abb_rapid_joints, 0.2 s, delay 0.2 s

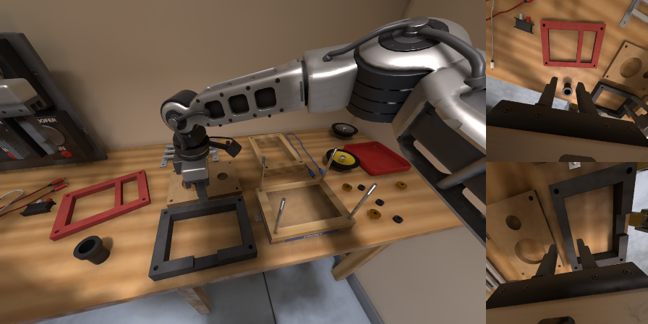R joints 108 -6 -109 80 -67 74 -22, 398 102 980, 0 1 -100, -98 -20 0, 38. L joints 121 75 -99 98 101 -110 44, 389 413 1116, 0 0 -100, 34 -94 0, 37. Torso joints 421. Base. Head 0 40. Camera 125 0 1304, 76 0 -64, 0 -100 0
T_ROB_R: MoveAbsJ [108.3,-6.3,-108.7,79.8,-67.4,73.6,-21.6], vmax, fine, tool0;
T_ROB_R: g_MoveTo 38.0;
T_ROB_L: MoveAbsJ [121.3,74.9,-99.0,97.6,101.1,-109.9,43.6], vmax, fine, tool0;
T_ROB_L: g_MoveTo 36.6;
Set_torso [421.4];
Set_base [0.0,0.0,0.0];
Set_head [-0.1,40.1];

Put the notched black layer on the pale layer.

T_ROB_R: MoveAbsJ [107.6,-6.4,-109.3,79.9,-68.0,72.9,-21.4], vmax, fine, tool0;
